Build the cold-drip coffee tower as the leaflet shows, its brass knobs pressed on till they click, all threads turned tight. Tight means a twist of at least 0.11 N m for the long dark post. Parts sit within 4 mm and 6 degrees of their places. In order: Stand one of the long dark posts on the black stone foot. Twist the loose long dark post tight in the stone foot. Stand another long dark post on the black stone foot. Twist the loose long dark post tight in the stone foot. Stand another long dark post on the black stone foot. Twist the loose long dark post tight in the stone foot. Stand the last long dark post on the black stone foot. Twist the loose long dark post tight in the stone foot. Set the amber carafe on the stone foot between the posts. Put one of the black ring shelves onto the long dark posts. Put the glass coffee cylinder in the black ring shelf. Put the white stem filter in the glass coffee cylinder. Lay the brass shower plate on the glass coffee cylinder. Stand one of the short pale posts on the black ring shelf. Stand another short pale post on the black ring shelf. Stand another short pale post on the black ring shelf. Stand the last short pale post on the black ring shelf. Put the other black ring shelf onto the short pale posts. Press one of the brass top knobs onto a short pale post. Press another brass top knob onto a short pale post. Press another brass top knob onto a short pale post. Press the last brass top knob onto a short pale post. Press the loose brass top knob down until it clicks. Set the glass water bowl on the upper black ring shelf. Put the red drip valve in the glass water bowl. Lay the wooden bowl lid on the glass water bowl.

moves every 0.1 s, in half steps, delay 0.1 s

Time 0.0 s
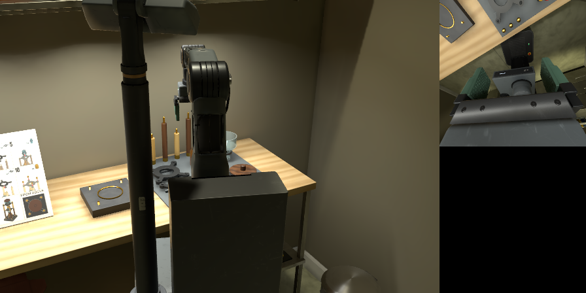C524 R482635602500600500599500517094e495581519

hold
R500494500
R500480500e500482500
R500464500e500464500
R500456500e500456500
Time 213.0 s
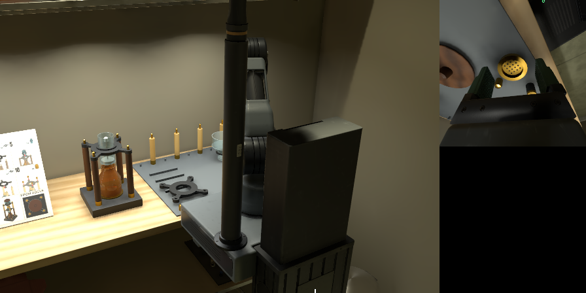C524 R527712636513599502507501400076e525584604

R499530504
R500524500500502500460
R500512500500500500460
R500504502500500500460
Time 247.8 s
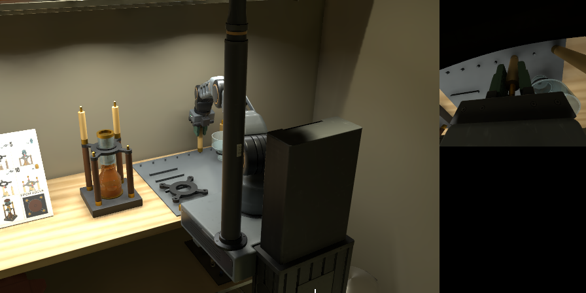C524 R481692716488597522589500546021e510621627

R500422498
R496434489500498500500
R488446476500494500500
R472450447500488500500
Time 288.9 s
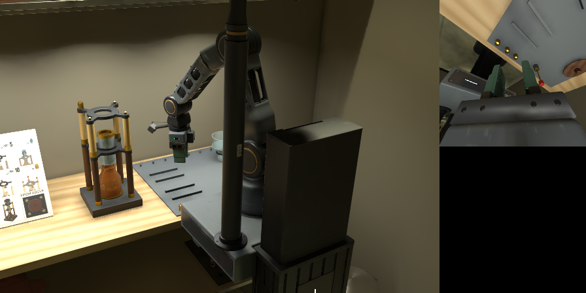C524 R473683611505600499511500599033e513571573

R562606494500490490500
R560604494500492490500
R556598493499492492500
R544576493501494494500
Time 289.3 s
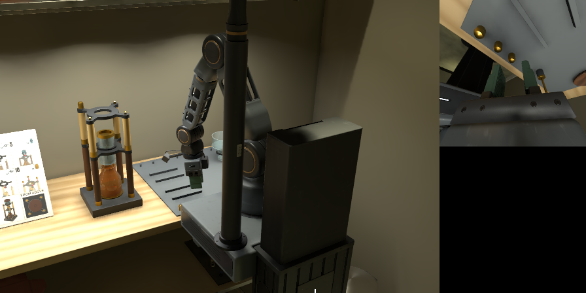C524 R485704610512599500505500600033e505576583

R531550495501496496500
R514524498
R504506501
R500500500
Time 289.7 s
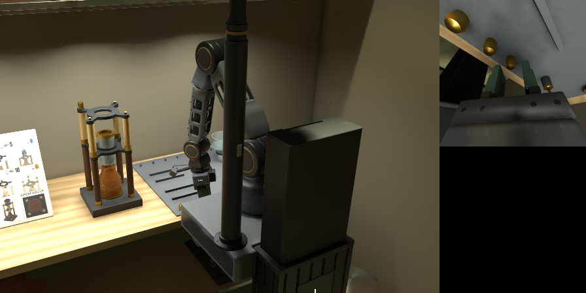C524 R491714610514599500503500600033e500583592

hold
hold
R498502500
R496508497502500500500
R496520497
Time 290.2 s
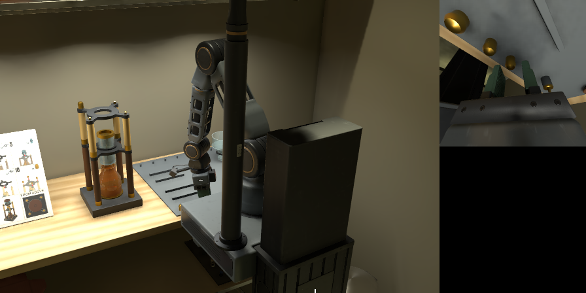C524 R490714609514599500503499600033e499584592

R498528498500500502467
R500518500
R500506502500500500500
hold
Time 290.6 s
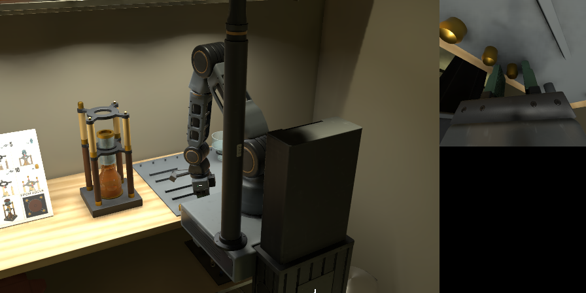C524 R490719609513599501503499600025e497587594

R500500500
hold
hold
hold
R500472500
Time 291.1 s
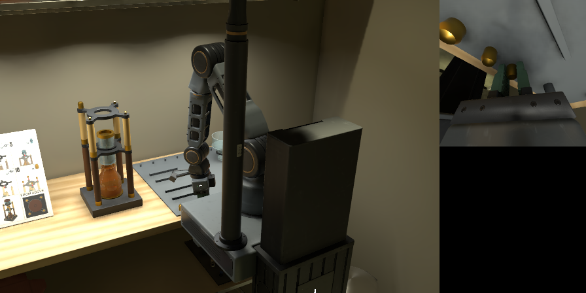C524 R490719609514599501503499600017e496587594

R500446500
R502444498
R498452502
R485454508
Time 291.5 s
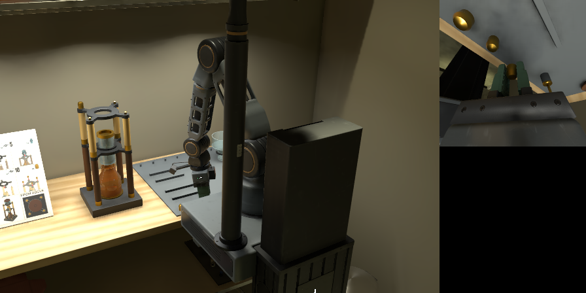C524 R490708609513599501503499600017e504579586

R472450510
R453434517
R438416522
R429406523
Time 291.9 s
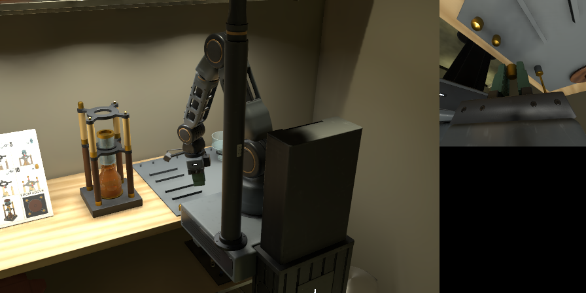C524 R482695612513599501503499600017e508574578

R427402525500502500500
R427402527
R427402527
R427402525
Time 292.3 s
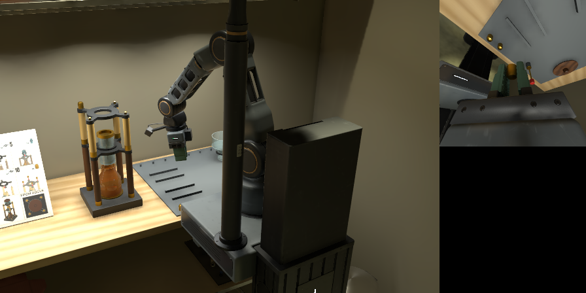C524 R466673617513599500503499600017e510572573

R427404527500502500500
R427404527
R427404527
R425404526
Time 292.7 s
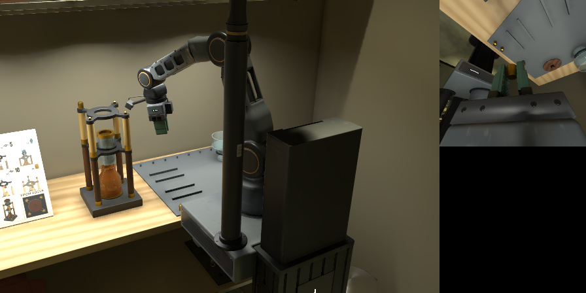C524 R450650622513599500504499600017e506573574

R423406528500502500500
R418414531
R412426532
R412458532500502500500
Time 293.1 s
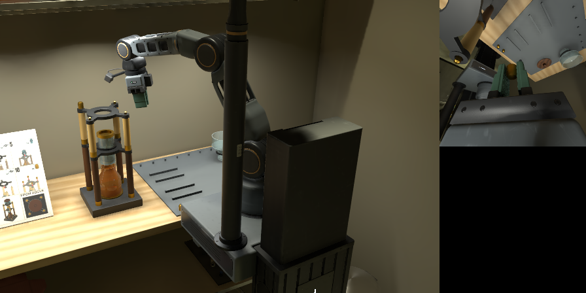C524 R432630627513599500504500600017e493582581

R416490529
R431514523
R450528518
R474524512
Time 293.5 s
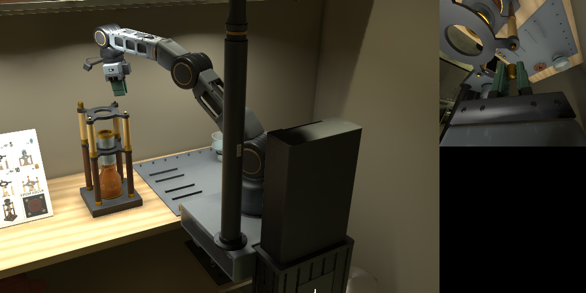C524 R416628632514599499505500600017e478599589

R491512507
hold
hold
hold
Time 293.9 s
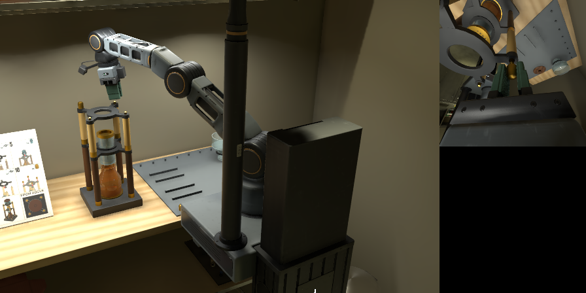C524 R414630633513599500505500600017e477601590

hold
R500502500
R502506500
R502510500
R502510500
R500510500
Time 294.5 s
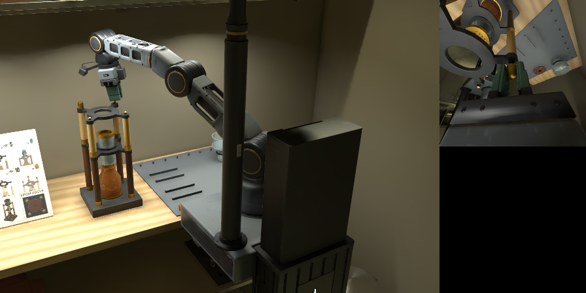C524 R414632633513599500505500600017e477599589

R500510500
R500512500
R500510500
R500510500
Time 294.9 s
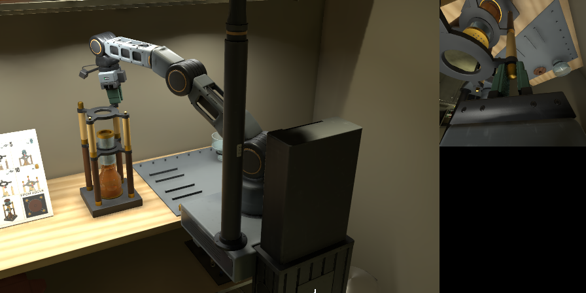C524 R414634633513599500505500600017e478599589

R500514500
R500520500
R500524502
R500528502
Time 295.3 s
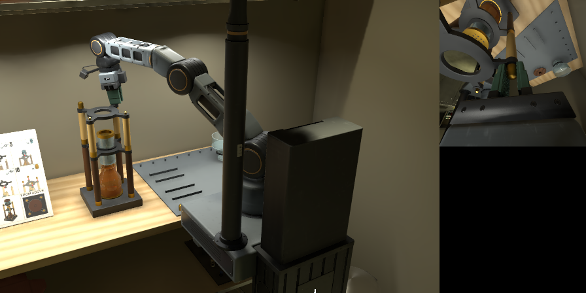C524 R414634633512599500505499600017e478598589

R498532502
R498534502
R500540502
R500542502
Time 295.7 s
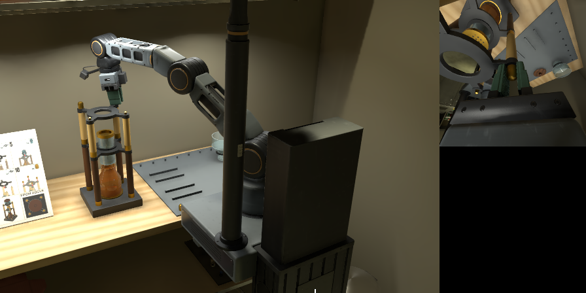C524 R414635633511599501505499600017e479597589

R500544502
hold
R495502503500500500500
hold
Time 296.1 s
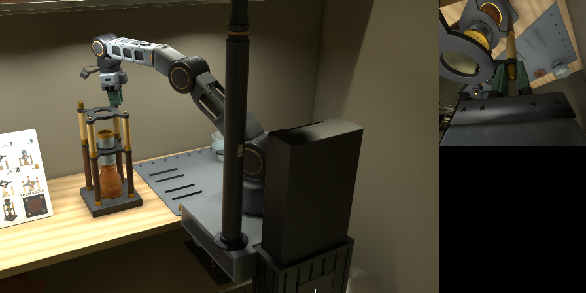C524 R414635633510599501505499600017e479597588

hold
hold
hold
hold
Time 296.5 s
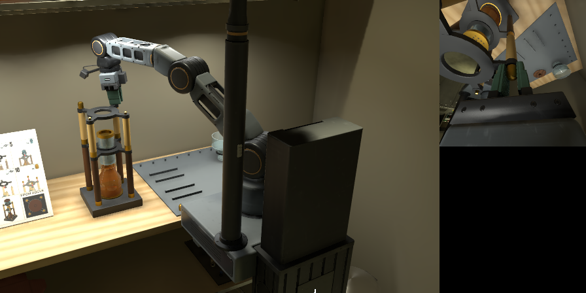C524 R413634634510599501505499600017e479597588

R500500500
hold
hold
hold
R500502500500500500516
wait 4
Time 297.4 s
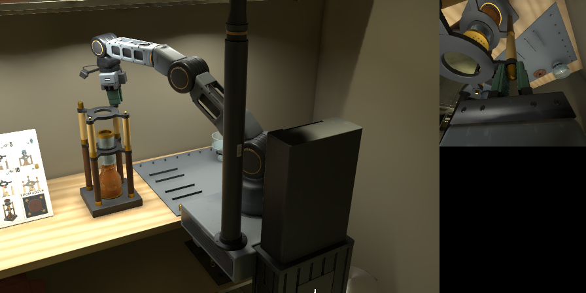C524 R413635633510599501505499600021e479596588

R500500502
hold
hold
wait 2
R498488500499500506500
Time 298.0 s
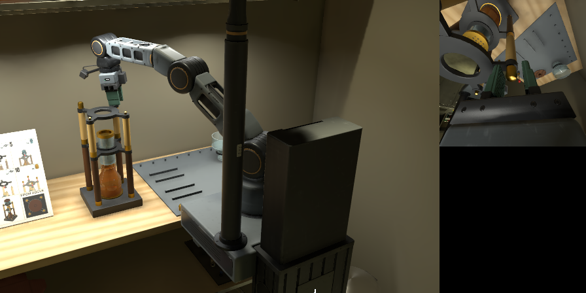C524 R413635634510599501505499600033e479597589

R496476497498500514500
R496472497500500514500
R498476500500500512467
R498488502
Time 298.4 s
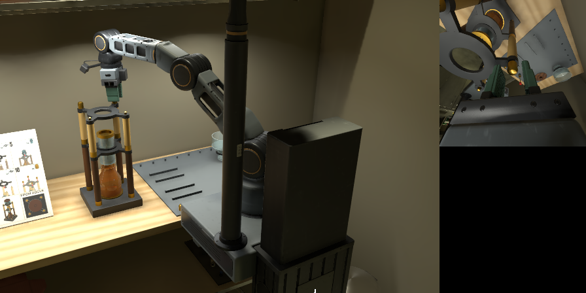C524 R413630633502600500505500600033e482593588

R500496500
hold
hold
hold
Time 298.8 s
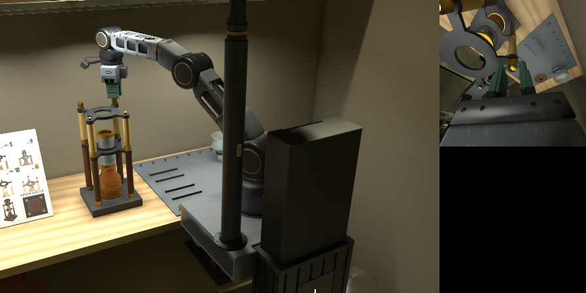C524 R412629633500600500505500600015e482593588

hold
hold
hold
hold
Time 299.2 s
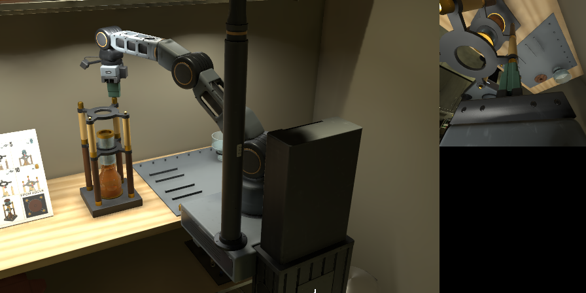C524 R412629633500600500505500600000e482593588

R500502500
R500508500
R500510500
R500514502
R498518502
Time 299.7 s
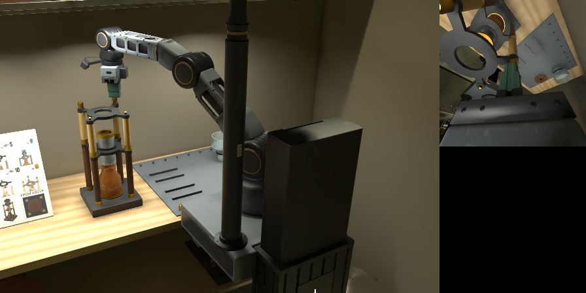C524 R413629633499600500505500600000e483592587

R498522502498500500500
R498528502
R498532502
R498534502
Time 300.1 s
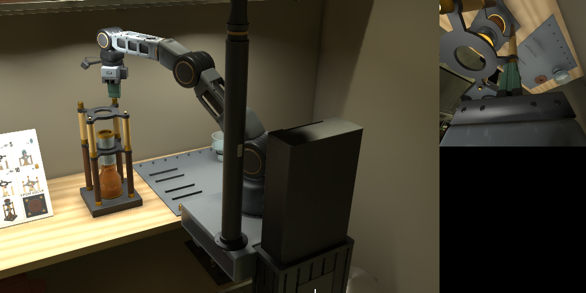C524 R413629633498600501505500600000e483592587

R498538502
R498544502
R498548502
R495502503500500500500
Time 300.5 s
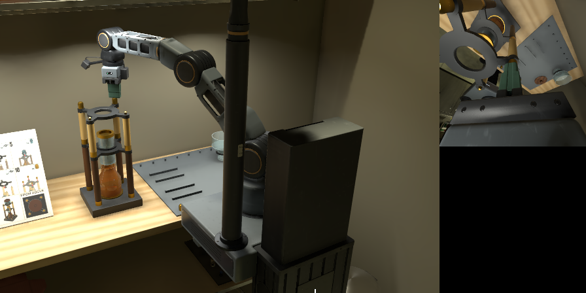C524 R413629633497600501505499600000e484591587

R495502503499500496500
R498504502498500498500
hold
R502504500
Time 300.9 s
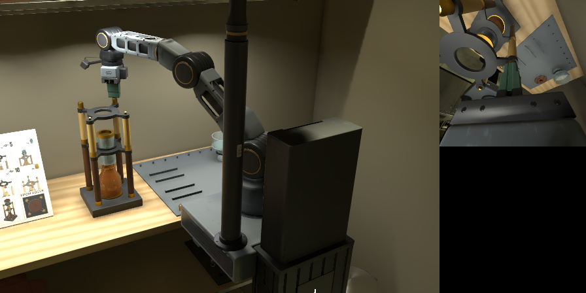C524 R412629633498600501505500600000e483592587

hold
R502502500498500498500
R507492497
R515476492498500498500
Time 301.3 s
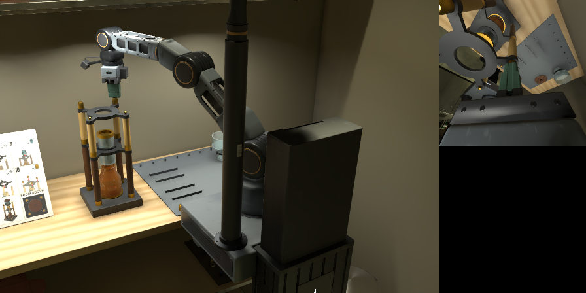C524 R413629633499600500505500600000e483592587

R531470485500498498500
R546480479500498498500
R559510473500496498500
R572542469501496496532
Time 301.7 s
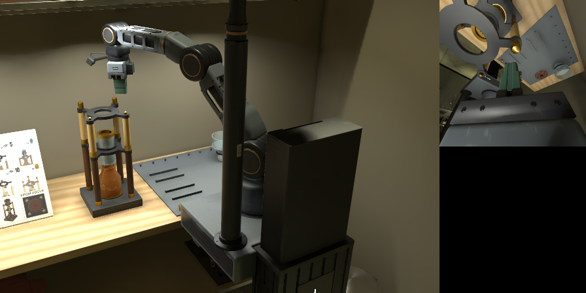C524 R421625630500600500504500600000e489586584

R578566466499496494500
R578580466499494494500
R576588466499494496500
R574590466499496496500
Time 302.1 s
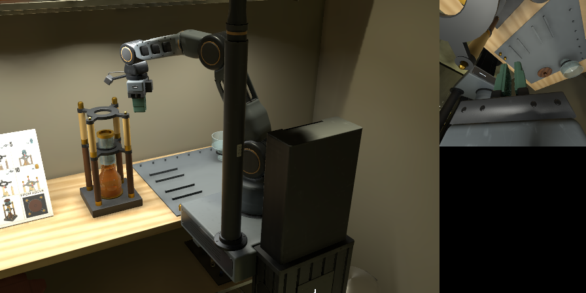C524 R437640623504600500500500600015e502575576

R574590467501496494500
R572592467501496494500
R572592467499496496500
R574590467499494496500
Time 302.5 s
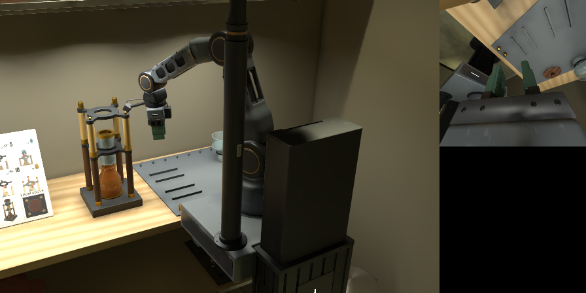C524 R456664615507600500497500600032e511571571

R572590467499494494500
R570590467501496494500
R568594470501496496500
R565596472501496496500
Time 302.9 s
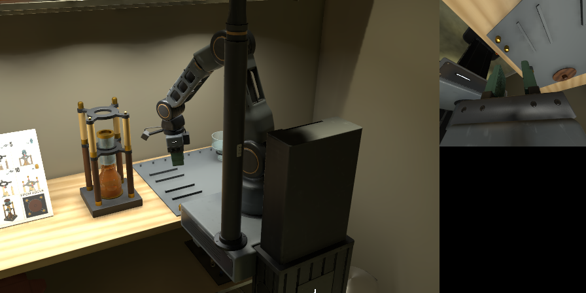C524 R471684608510599501493500600032e510572572

R557598475501494496500
R546596479499494496500
R531580487499496496500
R515558494
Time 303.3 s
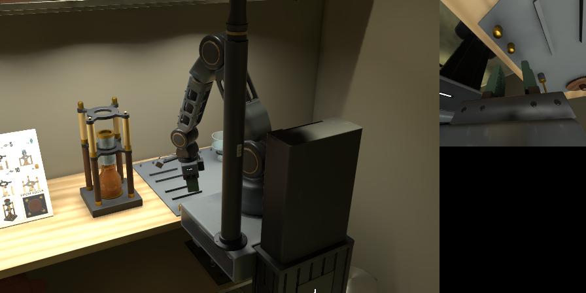C524 R482705604514599501489501599032e501578582

R505532497
hold
R500500500
R500500500
hold
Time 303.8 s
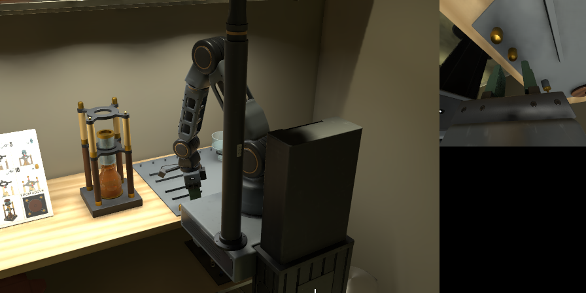C524 R482709603514599501489500599032e498580584

R495518503502500500500
R489538504
R491542505502498500500
R495534503502498500468
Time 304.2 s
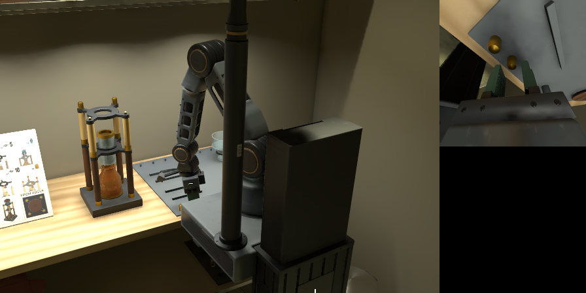C524 R481715604514599502489499599032e494583586

R500520500
hold
hold
hold
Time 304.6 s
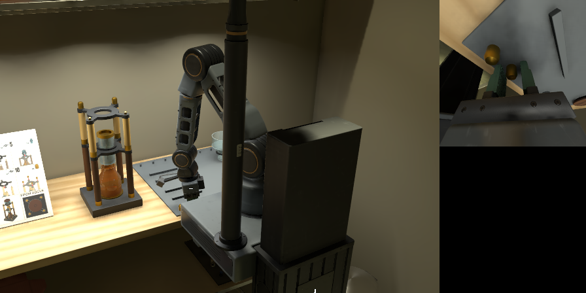C524 R481719604514599503488499599024e491587589

hold
hold
hold
R500474500
R500448500
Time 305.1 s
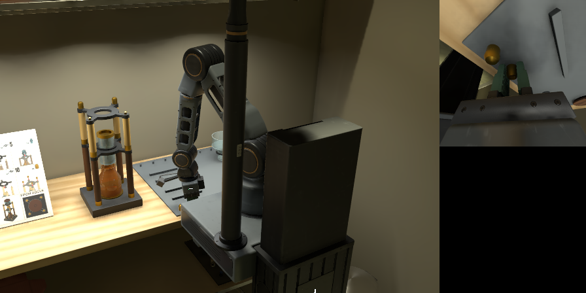C524 R481718604514599503488499599017e492585588

R502438498
R498440500498502500500
R484432499498506500500
R470420497500508500500
